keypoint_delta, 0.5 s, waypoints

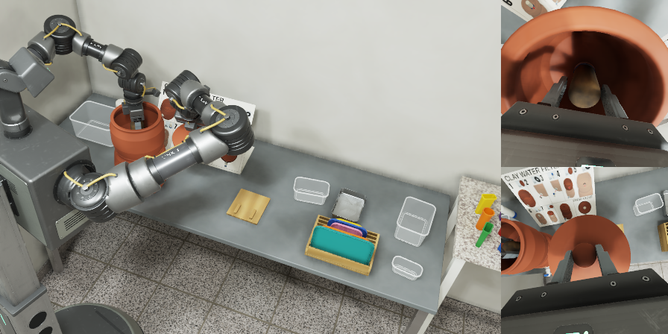R -100 1090 1340, 15 85 51, 96 0 -28, 41. L -344 1237 1500, 0 100 0, 30 0 -95, 62. Base. Camera 1523, 4 68 73, 100 -6 0

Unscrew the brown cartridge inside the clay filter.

R499499499510499498492499503 L500500500421499516577499484 B500500500
